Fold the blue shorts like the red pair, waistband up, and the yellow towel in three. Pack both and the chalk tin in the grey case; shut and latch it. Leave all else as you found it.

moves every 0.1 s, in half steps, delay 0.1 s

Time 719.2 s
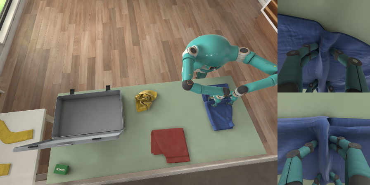C565 R673809363500600500488500599031t500475646i512523646m488523646e600748377 L709809368500600500512500401032t500526645i512477646m488477646e778728389

Rt500515495i500490498m500490498 Lt500481494i500514497m500513497
Rt500516494i500489497m500488497 Lt500479492i500516495m500515495
Rt500515494i500488496m500487496 Lt500482492i500516495m500515495
Rt500508497i500492498m500492498 Lt500490496i500510497m500510497
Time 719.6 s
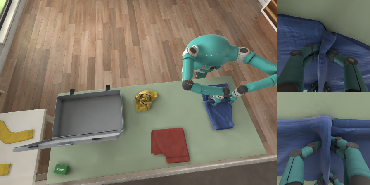C565 R673809363500600500488500599010t500488642i512515644m488514644e600748377 L709809368500600500512500401007t500511641i512487644m488487643e778728389

Rt500503500i500496500m500496500 Lt500496500i500506499m500506500
R499508499t500500502i500498501m500499501 L501506499t500499501i500503500m500502501
Rt500498502i500500501m500500501 Lt500501502i500501501m500501501
Rt500498502i500500501 L501508499t500501502m500500501
Rm500500501 Lt500501501i500501501
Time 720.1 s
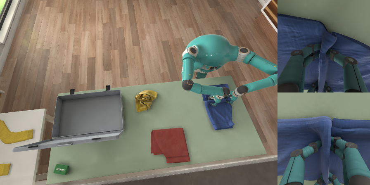C565 R673809363500600500488500599010t500487643i512514645m488513645e600748377 L709809368500600500512500401008t500513643i512487645m488488644e778728388

R499508501t500499501i500500501
Rt500503499i500497500m500497500 L501508499t500496499i500503500m500503500
Rt500508497i500493498m500494498 Lt500493498i500506499m500505499
R499508499t500515493i500488496m500489496 L501506499t500487494i500511496m500510496
Rt500519491i500485494m500485494 Lt500482491i500515494m500514494
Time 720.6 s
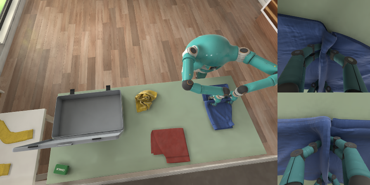C565 R673809364500600500488500599008t500488643i512513645m488512645e600748377 L709809368500600500512500401007t500512643i512488645m488488645e778728388

Rt500521489i500483493m500483493 Lt500479489i500518492m500517493
Ri500483492m500482492 Lt500479489m500517493
Rt500520489i500482492 L501508499i500518492
hold
Rt500520489
hold
L501506499
hold
hold
L503508497
hold
hold
Lm500517493
hold
hold
Li500519492
hold
hold
hold
hold
hold
hold
hold
hold
hold
Lt500479488
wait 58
R499500499 L501498499
R499488499 L503488497
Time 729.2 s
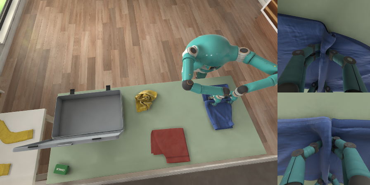C565 R673809363500600500488500599005t500490643i512512645m488512645e600748377 L709809368500600500512500401004t500511643i512489645m488490644e778728389

R500476497 L502476496
R500464497 L502464496m500517492
R500456494 L500458494
R500454492 L500454492
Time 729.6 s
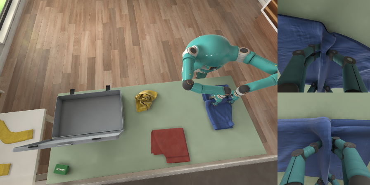C565 R673804363500600500488500599004t500490643i512511645m488512645e600746377 L710804367500600500512500401004t500511643i512489645m488490645e779726390

R499454490 L502452490
R501452489 L502452490
R501454489 L501454489497500500500
R502454487 L501454486
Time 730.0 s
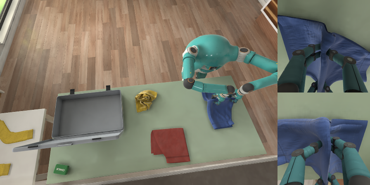C565 R673794361500600500488500599004t500490643i512511645m488512645e601740378 L710794366500600500512500401004t500511643i512489645m488490645e779722391

R502456485497502500500 L502454482497500500500
R501458480 L504458480496500498500
R501458477496500498500 L503458479e494480505
R503458476e508472503 L501460477497500500500e493482504
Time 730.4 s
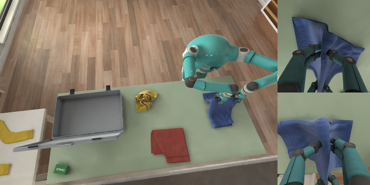C565 R673784357500600499488501599004t500490643i512511645m488512645e602736378 L710784362500600497512497401004t500511643i512489645m488490645e779719393

R503460473497500500500 L503460473497498500500e494486502
R504462472496500501500t500521489 L504462472496498498500
R503464470496500501500 L504462472496500498500
R502464469496500498500 L505464469
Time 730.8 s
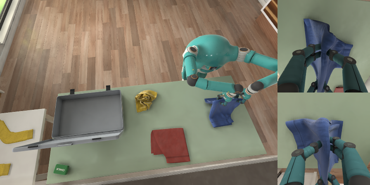C565 R674775351500600496488504599004t500490643i512511645m488512645e605730378 L711775356501600495512495401004t500511643i512489645m488490645e777715393

R503466468496500498500m500481492 L505466466497500500500
R502466466 L505468466496500498500
R503470468497500500500t500521488 L505470469
R503474470496500501500i500482492 L504474472497500500500
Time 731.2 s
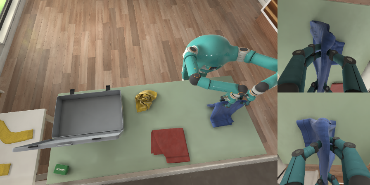C565 R675768344501600494488506599004t500490643i512511645m488512645e609727379 L712767349501600493512493401004t500511643i512490645m488490645e775714392

R501480475 L504480478497500500500
R501486483 L504486483
R500492492 L502492490
hold
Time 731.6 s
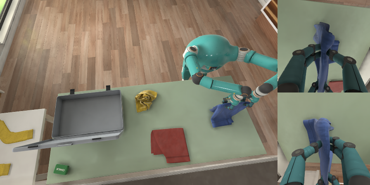C565 R676763339500600492488508599004t500490643i512511645m488512645e613725379 L713763344501600492512492401004t500511643i512490645m488490645e773713391

R499500501499500499500
hold
hold
R499500499
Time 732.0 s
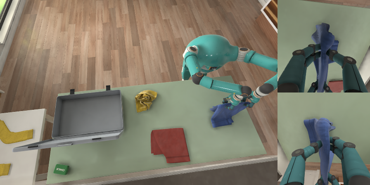C565 R676763339501600492488508599004t500490643i512511645m488512645e613725379 L712763343501600492512491401004t500511643i512490645m488490645e773713391

hold
hold
hold
hold
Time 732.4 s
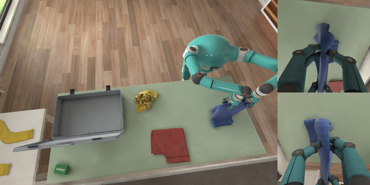C565 R676763338501600492488508599004t500490643i512511645m488512645e613725379 L712763343501600492512491401004t500511643i512490645m488490645e773713391

hold
hold
hold
hold
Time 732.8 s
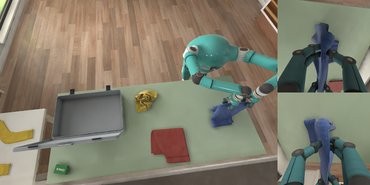C565 R676763338501600492488508599004t500490643i512511645m488512645e613725379 L712763343501600492512491401004t500511643i512490645m488490645e773713391

hold
hold
hold
hold
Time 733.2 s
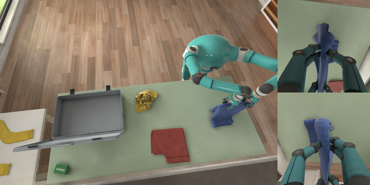C565 R676763338501600492488508599004t500490643i512511645m488512645e613725379 L712763343501600491512491401004t500511643i512490645m488490645e773713391

hold
hold
hold
hold
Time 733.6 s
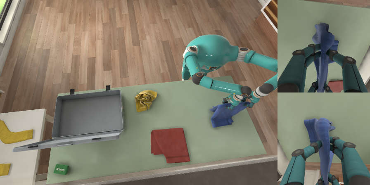C565 R676763338501600492488508599004t500490643i512511645m488512645e613725379 L712763343501600491512491401004t500511643i512490645m488490645e773713391

Lt500478488
hold
hold
hold
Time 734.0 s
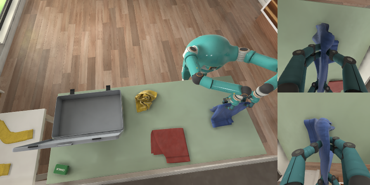C565 R676763338501600492488508599004t500490643i512511645m488512645e613725379 L712763343501600491512491401004t500511643i512490645m488490645e773713391

hold
hold
hold
hold
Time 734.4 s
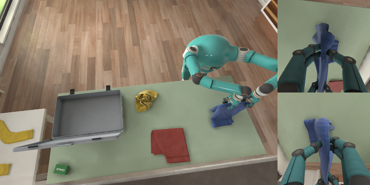C565 R676763338501600492488508599004t500490643i512511645m488512645e613725379 L712763343501600491512491401004t500511643i512490645m488490645e773713391

hold
hold
hold
hold
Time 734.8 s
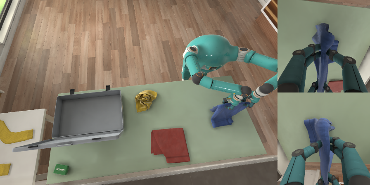C565 R676763338501600492488508599004t500490643i512511645m488512645e613725379 L712763343501600491512491401004t500511643i512490645m488490645e773713391

hold
hold
hold
hold
R500500508 L500502508
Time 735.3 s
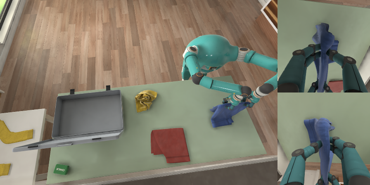C565 R676763338501600492488508599004t500490643i512511645m488512645e613725379 L712763343501600491512491401004t500511643i512490645m488490645e773713391

R498502518 L499504517
R497504527 L497506527497500500500
R497506532499500501500 L495506531
R495508537e474498504 L495510537
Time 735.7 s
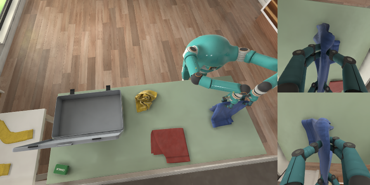C565 R675764343501600491488509599004t500490643i512511645m488512645e611725379 L712764347501600490512490401004t500511643i512490645m488490645e774713392

R495512539499500499500e471498504 L495512539
R496514541499500499500 L493516541499500501500
R496516541 L493518541e515496514
R496518538 L496520538
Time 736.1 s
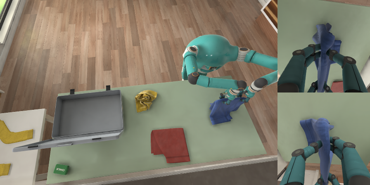C565 R674767351501599490488510599004t500490643i512511645m488512645e605725380 L711767356501599489512489401004t500511643i512490645m488491645e777713395

R496520538 L495520537
R497522535 L497522535
R497526535503500500500 L495526534503500500500
R497528532 L494528532
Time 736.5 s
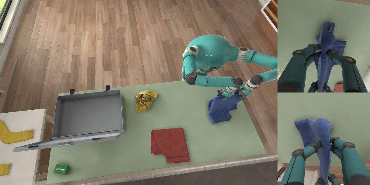C565 R673772359501599490488510599004t500490643i512511645m488512645e601728380 L710772364501599490512490401004t500511643i512490645m488491645e779713396

R495528531503500500500 L495528531503500500500
R495530531503500500500 L497530530
R497530530503500500500 L497532530503500500500
R498532528 L496532528
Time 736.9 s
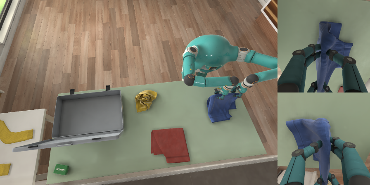C565 R672778366501600492488508599004t500490643i512511645m488512645e599731379 L709778371501600491512491401004t500511643i512490645m488491645e780714396

R497532527503500500500e492510500 L496532528
R497532527e492506500 L496532528501500501500
R496534528e493512498 L496534528e499502499
R497534527 L497534527e496506496
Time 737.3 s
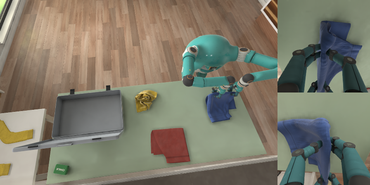C565 R671785372501600493488507599004t500490643i512511645m488512645e597733379 L708786377501600493512492401004t500511643i512490645m488491645e781716395

R497534527 L496532525e496508493
R497534527 L497534524
R497536524499500499500 L497536524499500499500
R499536523497500500500 L497538524
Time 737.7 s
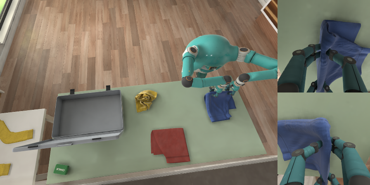C565 R671793378501600493488507599004t500490643i512511645m488512645e596737379 L708793383501600492512492401004t500511643i512490645m488491645e780718394

R496536522 L496536522499500501500
R497534521 L498534518499500501500
R499530517 L498530515
R498524513 L499524514
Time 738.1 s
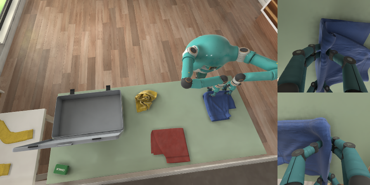C565 R670801383501600492488508599004t500490643i512511645m488512645e596741379 L707801387501600491512491401004t500511643i512490645m488491645e779721391

R498518510 L498518510
R500510506 L500510506
R500504503
L500500500
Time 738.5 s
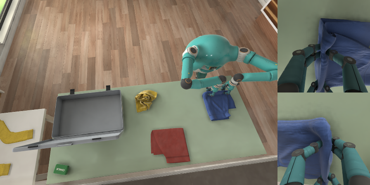C565 R670804384501600492488508599004t500490643i512511645m488511645e596744378 L707804389501600491512491401004t500511643i512490645m488491644e778723390

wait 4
R500498500t500520489i500484493m500483492 L500498500t500480489i500517492m500515493
Rt500516492i500487495m500486494 L499498501t500484492i500514494m500512495
R500498503t500514493i500488495m500487495 L500498503501500499500t500486493i500512495m500510496
R500498503503500500500t500510496i500492497m500491497 L500498503503500500500t500490496i500508497m500506498
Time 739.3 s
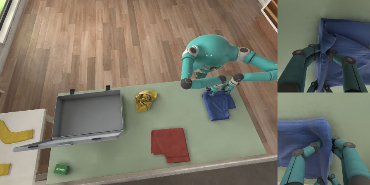C565 R670804385501600492488508599005t500490643i512511645m488512645e596744378 L707804389501600491513491401004t500511643i512490645m488491645e778723390

R500498503t500499500i500501500m500500499 L500498503503500500500t500501500i500499500m500498501
R500498503503500500500t500490502i500508501m500507501 L500498503503500500500t500509502i500491501m500490502
R500498503503500500500t500491502i500507501 L500496503503500500500t500508502i500492501m500491501
R499496501503500500500t500486502i500512501m500513501 L500496503503500500500t500513502i500487501m500486501
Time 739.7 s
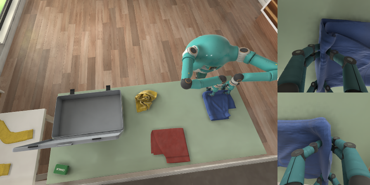C565 R670803385501600493488507599010t500487644i512513646m488513646e596744378 L707804390501600493512493401009t500514644i512487646m488488646e778723390

R499496501503500500500t500494501i500505501m500506501 L500498503503500500500t500506501i500495501m500495501
R500498503503500500500t500492500i500508500m500509500 L499498501503500500500t500509500i500492500m500492500
R500498503503500500500t500497500i500504500m500503500 L500498503503500500500t500503500i500497500m500497500
R500498503503498500500t500493500i500508500m500508500 L500498503503500500500t500507500i500492500m500492500e500492503
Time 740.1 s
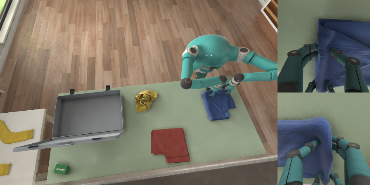C565 R670803386501600496488504599030t500475646i512523647m488523647e596744379 L706803390501600496513496401030t500524646i512477647m488477647e778723390

R500498503503498500500t500497500i500504500m500503500 L500496503t500503500i500497500m500497500
R500496503503500500500t500492500i500508500m500508500 L500496503503500500500t500508500i500491500m500492500
Rt500497500i500503500m500503500 L500496503t500503500i500497500m500497500
R499498501503500500500t500492500i500508500m500508500 L499498501503500500500t500508500i500492500m500492500
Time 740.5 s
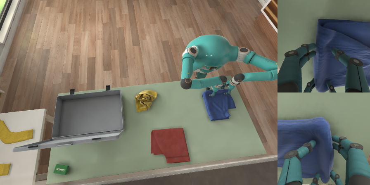C565 R670802387501600498487502599043t500470646i512529647m488529647e596744378 L706802391501600497513497401042t500531646i512471647m488471647e778722391

R500498503t500497500i500503500m500503500 L499498501t500503500i500497500m500497500
R501498501501500501500t500493500i500507500m500507500 Lt500507500i500493500m500493500
R501498501501500501500 L501498501501500501500
hold
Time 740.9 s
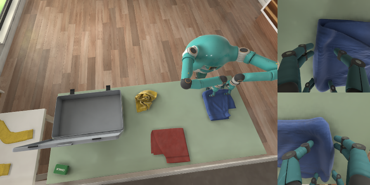C565 R670802387500600499487501599055t500463646i512535647m488535647e596744378 L706802391501600499512499401054t500537646i512465647m488465647e778722391

hold
hold
hold
hold
R500488500 L500488500
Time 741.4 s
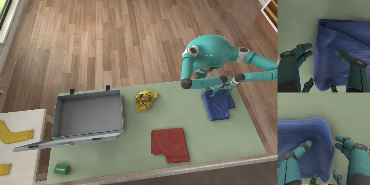C565 R670802387500600500487500599062t500460646i512539647m488539647e596744378 L706802391500600499512499401062t500540646i512461647m488461647e778722391

R499472499 L500474500501500499500
R497458497 L500458497
R496448498501502499500 L502448496
R496440496501504499500e495460507 L505440493500504500500
